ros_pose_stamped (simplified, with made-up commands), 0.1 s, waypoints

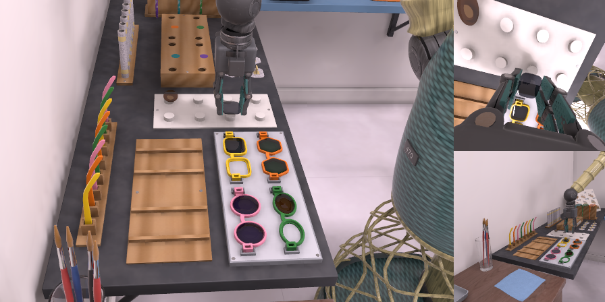R 565 -149 57, -1 -1 -100, -100 3 1, 39. Camera 695 738 640, -11 -77 -63, -99 9 6
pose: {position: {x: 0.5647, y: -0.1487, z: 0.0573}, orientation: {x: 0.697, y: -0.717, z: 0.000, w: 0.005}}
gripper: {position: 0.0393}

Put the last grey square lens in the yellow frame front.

pose: {position: {x: 0.5651, y: -0.0506, z: 0.0575}, orientation: {x: 0.694, y: -0.720, z: 0.003, w: 0.001}}
gripper: {position: 0.0360}
